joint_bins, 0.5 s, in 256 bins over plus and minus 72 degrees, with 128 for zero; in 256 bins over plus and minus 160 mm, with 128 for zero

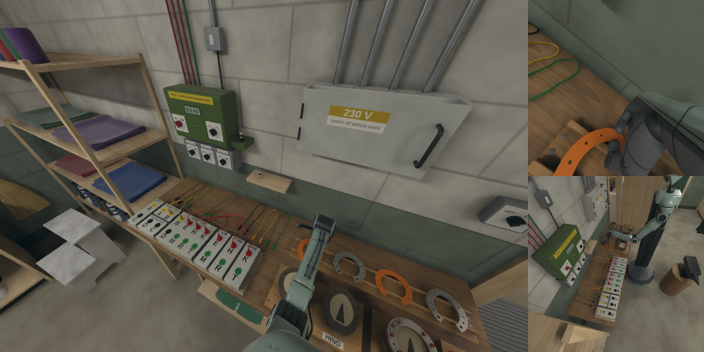R joints 92 27 78 1 -78 -3, 80 -639 21, -2 17 -99, 2 -99 -17, 6, tips 23 37 129, 24 69 129, 8 54 76, -14 52 67. Torso joints 646. Base. Head -62 38. Camera 70 -76 839, 37 -70 -62, -88 -47 0

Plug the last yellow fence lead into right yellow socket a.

128 129 126 128 129 128 0 128 128 128 128 128 128 128 128 128 128 128 128 128 128 128 128 128 128
